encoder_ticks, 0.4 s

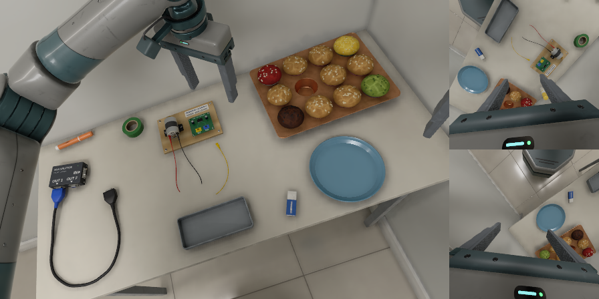R joints 93 26 -75 76 -91 106 -129, 703 -167 272, 0 0 -100, 0 100 0, 128. L joints 86 41 -69 87 86 -108 45, 667 298 237, -1 0 -100, 0 100 0, 87. Torso joints 652. Camera 380 -2 733, 30 37 -88, 47 -86 -20
3111,2342,1190,2916,1014,3257,577,128,3028,2517,1263,3037,3028,814,2555,87,652

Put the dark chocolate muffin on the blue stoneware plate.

3113,2342,1191,2917,1015,3259,578,128,3035,2385,1167,2882,3001,918,2541,87,650
